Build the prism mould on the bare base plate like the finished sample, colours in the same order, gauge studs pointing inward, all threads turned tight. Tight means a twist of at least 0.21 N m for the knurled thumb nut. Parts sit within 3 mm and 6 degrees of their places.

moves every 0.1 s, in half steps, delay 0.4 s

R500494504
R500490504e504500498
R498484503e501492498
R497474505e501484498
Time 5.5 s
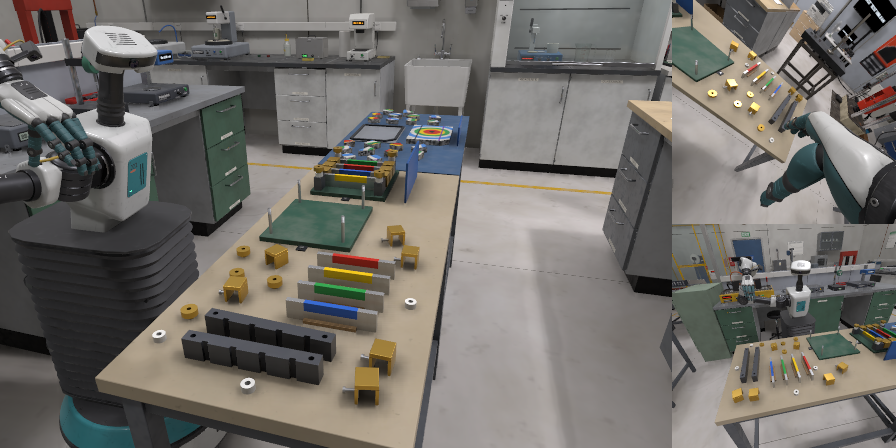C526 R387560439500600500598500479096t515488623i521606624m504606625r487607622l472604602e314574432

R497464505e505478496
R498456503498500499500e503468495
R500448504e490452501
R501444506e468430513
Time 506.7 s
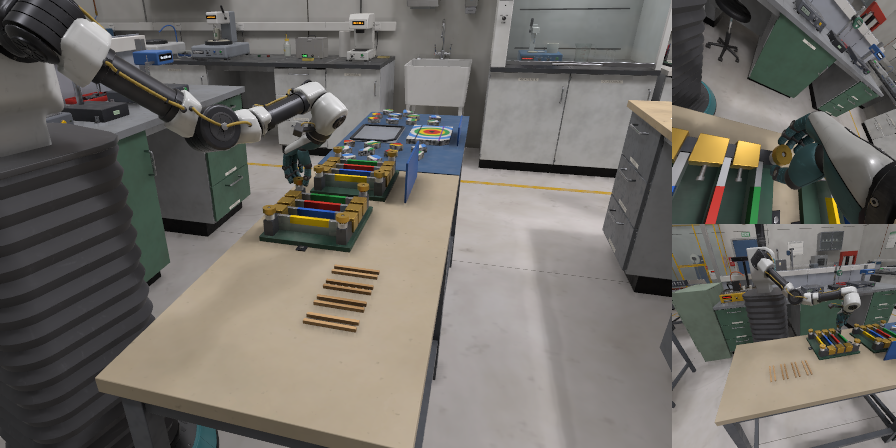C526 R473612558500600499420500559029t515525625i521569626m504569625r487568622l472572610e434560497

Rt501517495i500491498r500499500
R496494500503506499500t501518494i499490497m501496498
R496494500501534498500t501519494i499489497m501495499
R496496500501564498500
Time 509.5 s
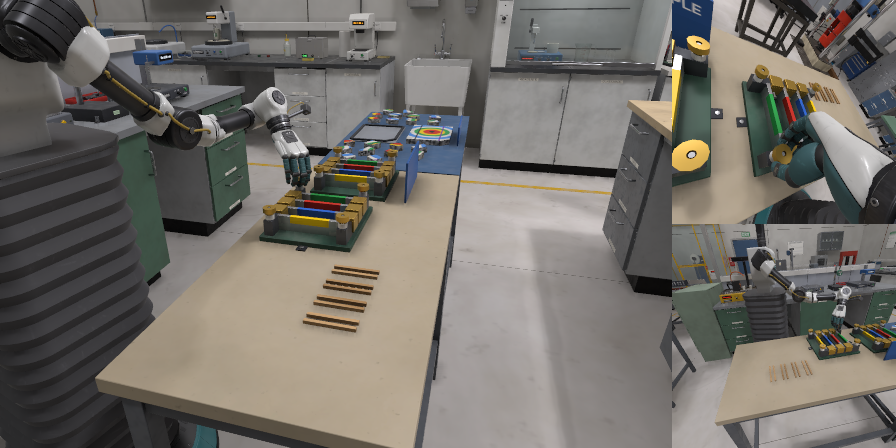C526 R473612559501600500552500415024t516528624i522567626m504567625r488562621l472563610e407564517

Rt500511497i499493498
Rt500506498i499496499m500498499
Rt500501500i500499500m499500500
R495496497500486500500t500498500i500502500m500502500r500502500l500502500
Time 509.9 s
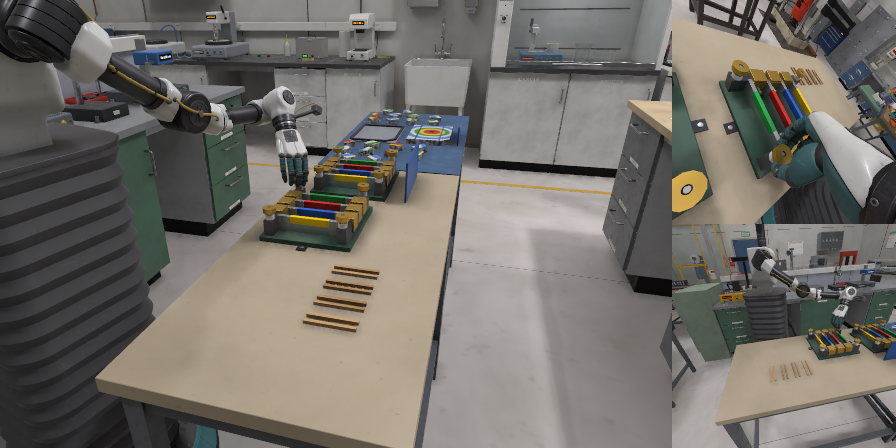C526 R473612559501600500535500406024t515527625i521566625m505567625r488562621l472563610e411556522

R495498497502454501500t500497500i500504500m500505500r500505500l500505500
R495498497502424501500t499497500i500505500r500505500l500505500
R495498497500408500500i500503500m500502500
R498496499500404500500t499498500i500501500r500505500l500507500
R498498499498400499500r500505500
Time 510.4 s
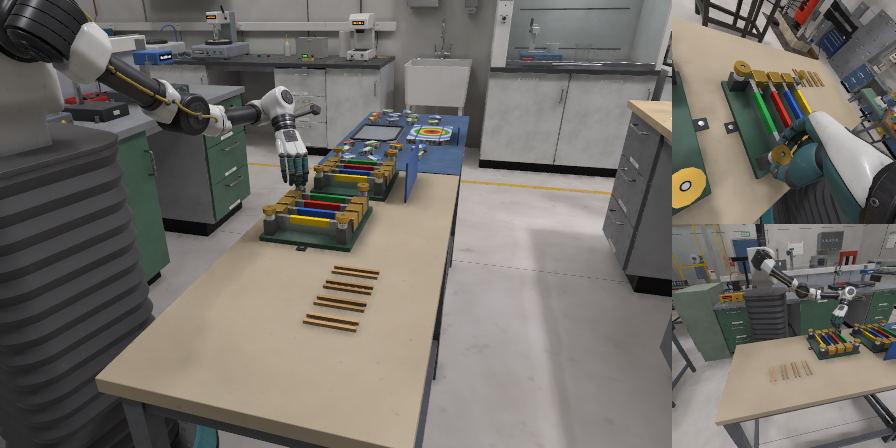C526 R473612559501600500541499409028t516525625i521568625m504568625r488563621l472565610e411557521

R498498499498400499500
R497498498500398500500m500501500
R497496498500398500500
R497496498500398500500
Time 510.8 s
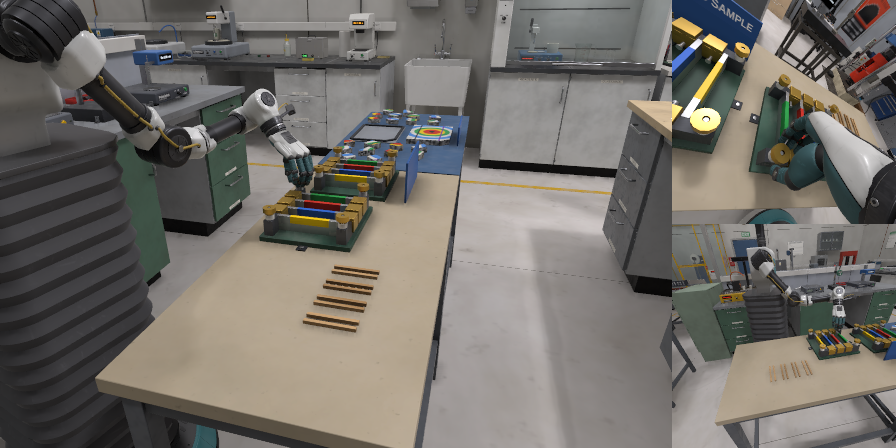C526 R473612558500600500588500452034t515522625i521572625m504571625r488569621l472572610e402572509

R498498499500398500500
R498496499500398500500
R498496499500398500500
R498496499502400501500
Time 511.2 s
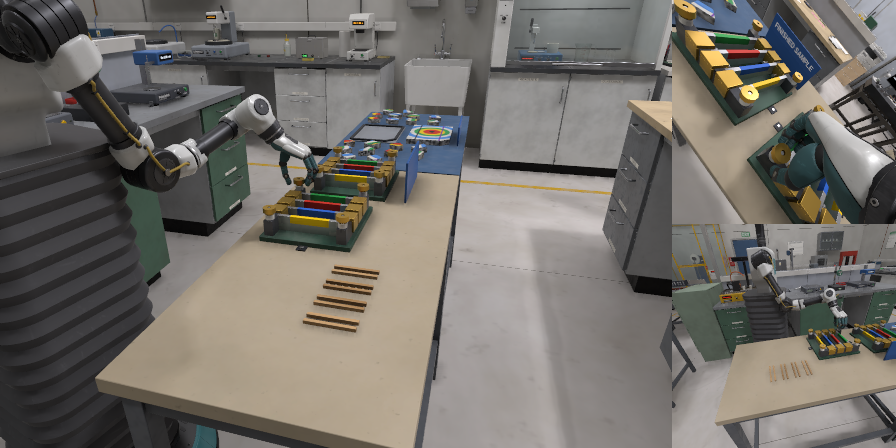C526 R473612558500600500598500521035t515522624i521572625m504572625r487572621l472574610e398582495

R498498499502400501500l500500499
R498498499501402503500
R498498499499404502500
R498496499499406502500
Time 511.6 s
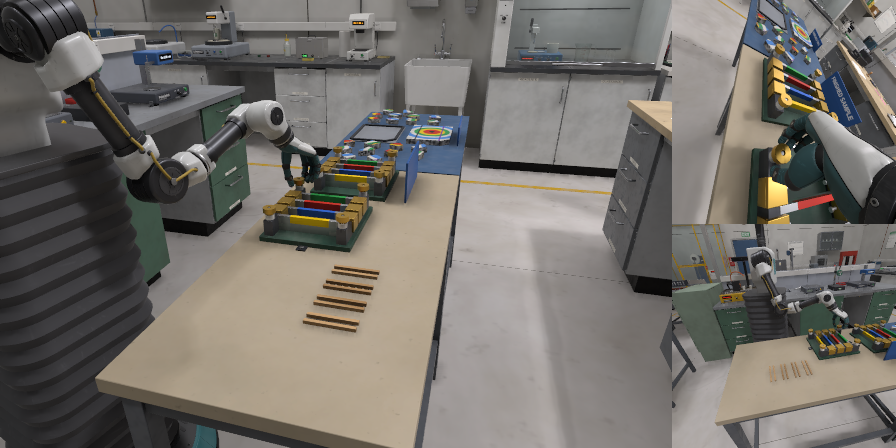C526 R473612558501600499560500580035t515522624i521572625m504572625r488572621l472574610e407584482

R498496499499408502500
R498496499499410502500
R500496500499412502500
R500496500499412502500
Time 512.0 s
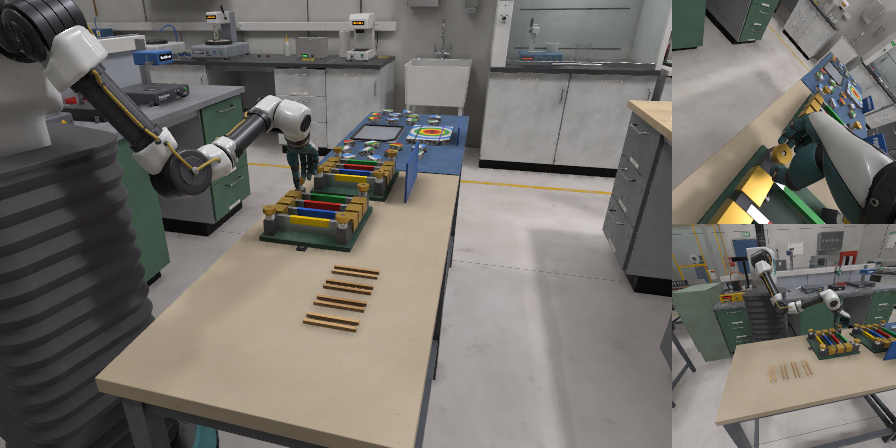C526 R473613558501600500496500600035t515522624i521572625m504572625r488572621l472574609e421578476

R497494501502424501500
R496494500502456501500
R497496498500486500500
R498496496
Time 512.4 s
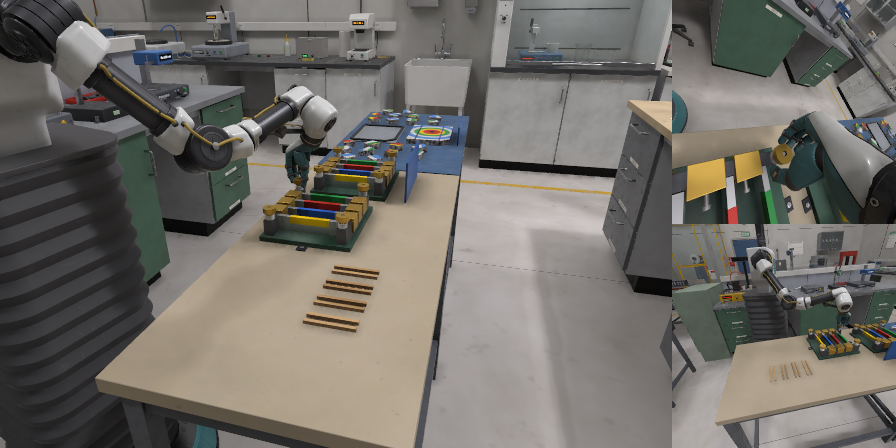C526 R473613558501600500438501579035t515522624i521572625m504572625r488572621l472574609e431569486

hold
Rt500504500i500496500m500497500r500497500l500495500
Rt500506500i500495500m500496500r500496500l500494500
Ri500495500m500496500r500496500l500494500
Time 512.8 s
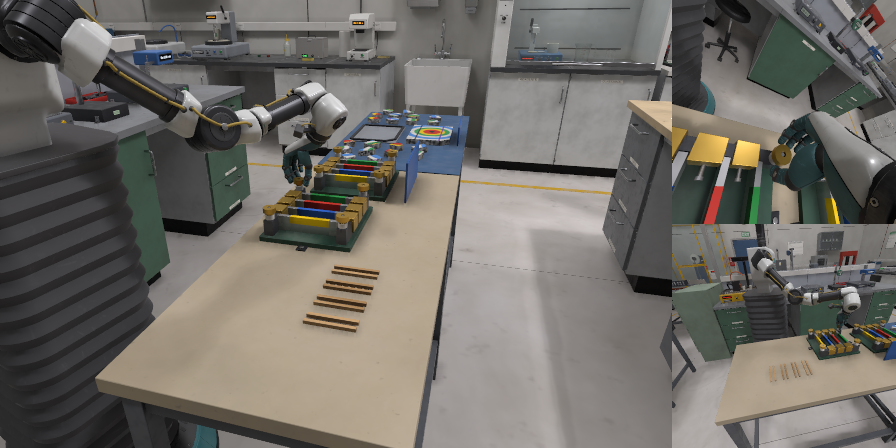C526 R473613558500600500419500559035t515522624i521572625m504572625r488572621l472574609e434561497

Rt500504500i499500500m500496500r500496500
Rt500507498i499496499m500499500r500495500l501496500
Rt501515496i499492498m500498499
Rt502518494i500489497m500497498
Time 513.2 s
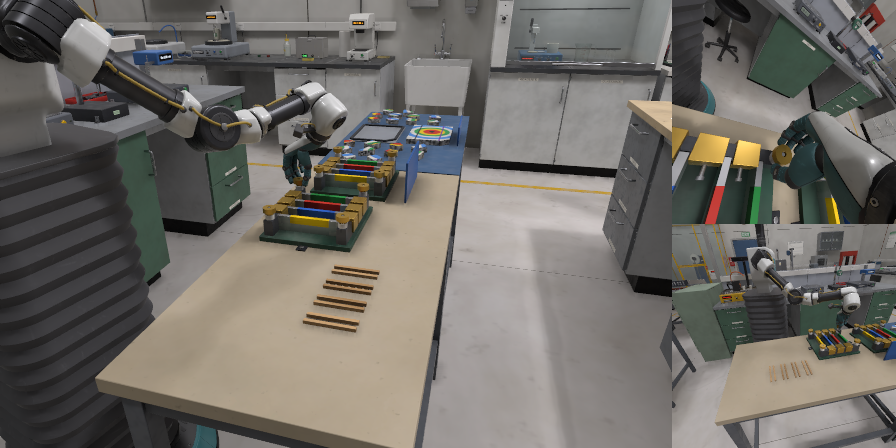C526 R473612558500600500419500559028t515526625i522568626m504569625r488569621l472569609e434561497

Rt502516495i500490497m500496498
R496494500500504500500i499489498m500495499r500498500l500499500
R496494500500528500500t501515496
R497496498500558500500
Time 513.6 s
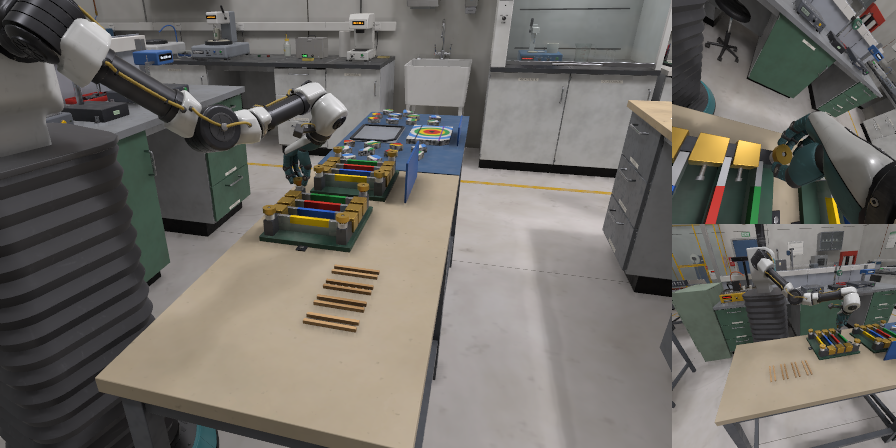C526 R473613558500600500420500559024t515529624i521567625m504568625r488564621l473565609e434561497

R497496498501580498500i500490497
R497496498501588498500t501514496
R497496498500590500500t501512497i500492498
R497496501500590500500
R497496501500592500500t502512497i499491498
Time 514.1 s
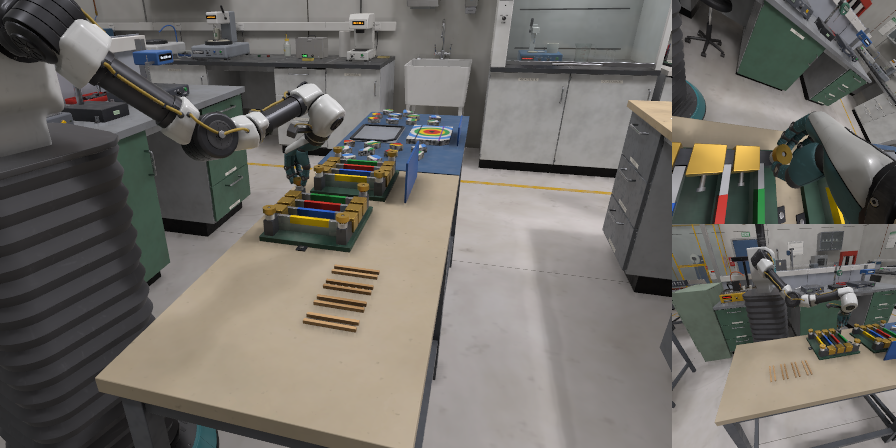C526 R473613558500600500432500574024t515528624i521567626m504568625r488562621l473564609e432565490

R498496499500594500500t502510498i499492498
R498498499498596499500t501507498i499494498m500497498
R497498498498600499500t500506499m500497499
R497496498498600499500
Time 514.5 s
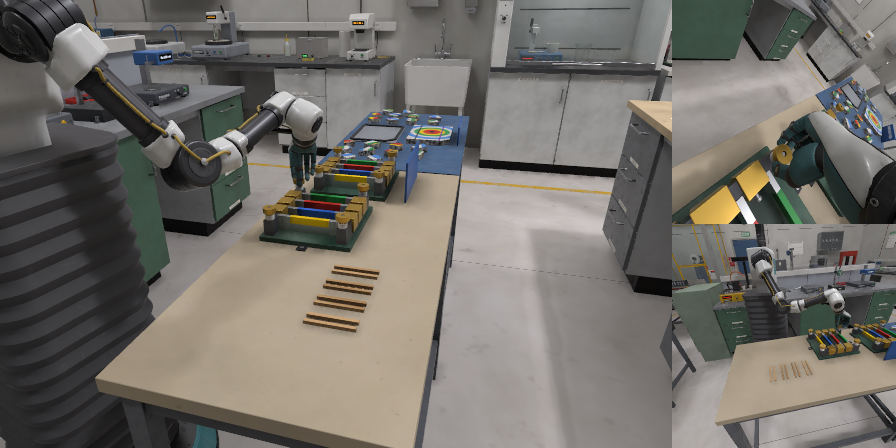C526 R473613558500600500488500599024t515529624i522567626m504568625r488562621l473564609e425576477

R498496499498602499500t500509498i499492498m500496499
R499496497498602499500t501512497i499490498m500495499
R498496496498602499500m500495498
R498496496498602499500
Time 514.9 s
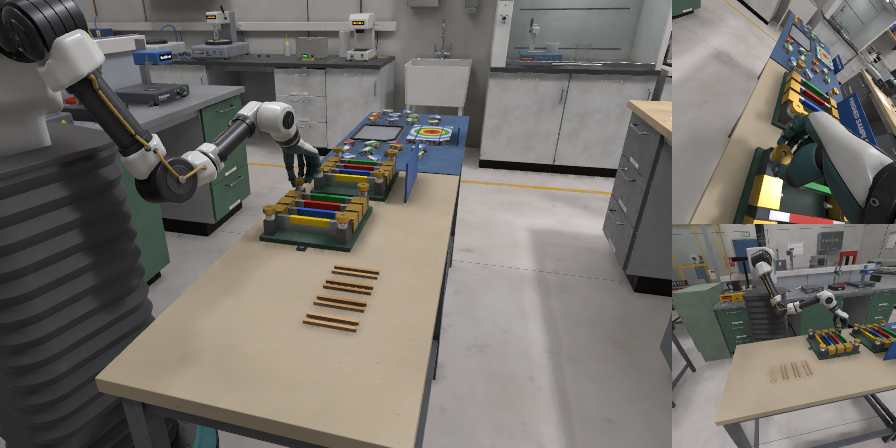C526 R473613558500600500553500585025t515528624i522568626m504568625r488562621l473564609e411583478

R499498497498600499500t500510497i499491498
R499496497498600499500t499509497i499492498
R498496496498600499500m501497499
R498496496498600499500
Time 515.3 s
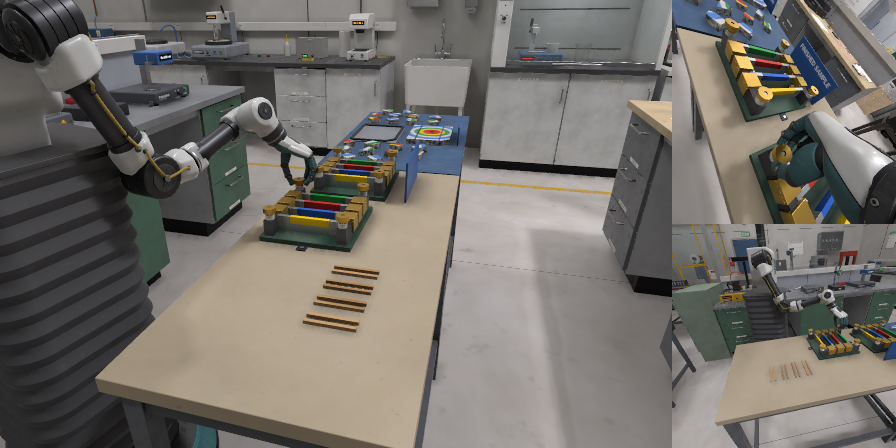C526 R473612559499600501596500530024t516529624i522568626m504568625r488562621l473564609e399583491

R498496496499600502500t499512497i499491497
R498496496499596502500t499514496m500496499
R498496496499592502500t500515496i499490497
R496496495499566502500t501516496m500495499
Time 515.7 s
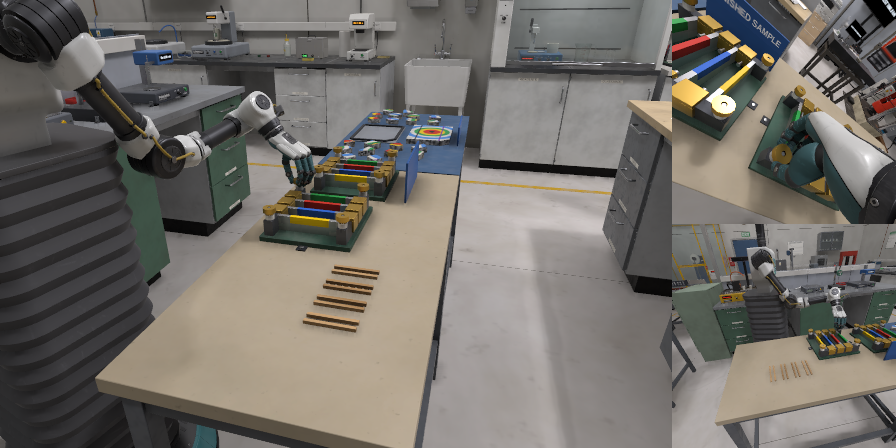C526 R473613559500600501592500461024t516528624i522567626m504567625r488562621l473564609e400576506

hold
Rt503516496
Rt503515496
R493496496t503514496i498492498m500496498
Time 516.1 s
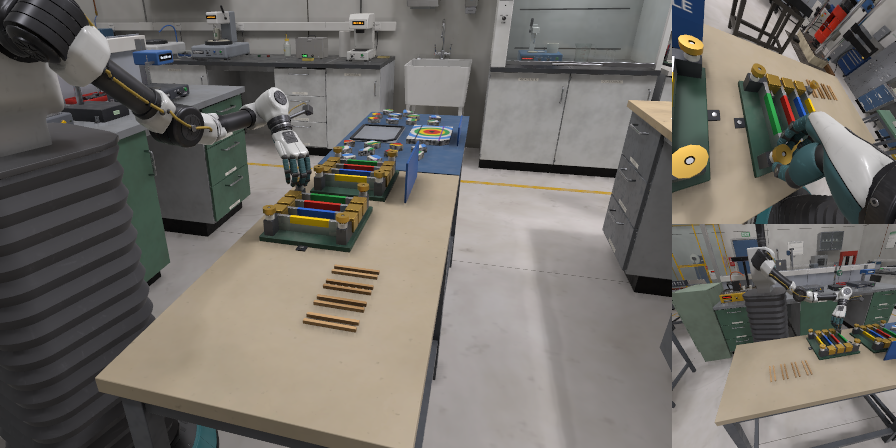C526 R474613559501600500548500412024t514528624i522566625m504568625r488562621l473564609e409561519

R493496496500502500500t502509498i499495499m500498499
Rt500502500i500499500m500499500
R495496497499490502500t499499500i500501500m500502500r500502500l500502500
R495498497501458503500t499497500i500503500m500504501r500504500l500504500
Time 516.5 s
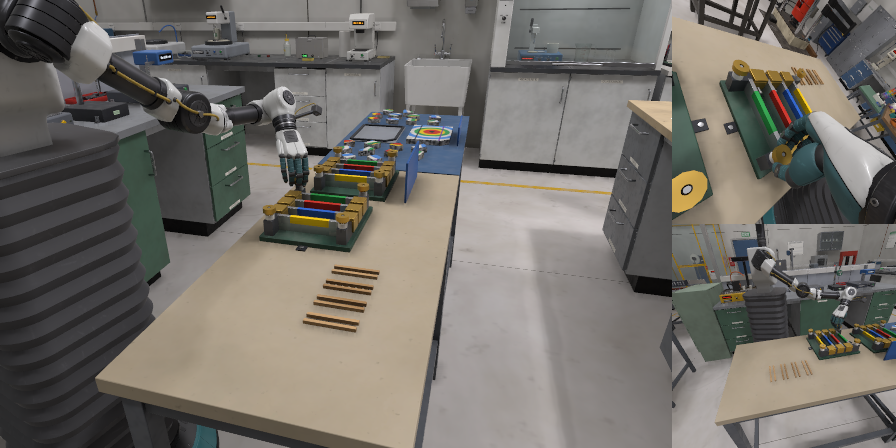C526 R474613559501600500536500407024t514528624i522566625m504567625r488562621l473564609e412556522

R495498497502426501500t499496499i500504499m500505500r500505500l500505500
R495498497500408500500i500503500m500502500
R497496498500404500500t500497500i500501500r500504500l500504500
R498498499500402500500t501499500r500505500l500505500
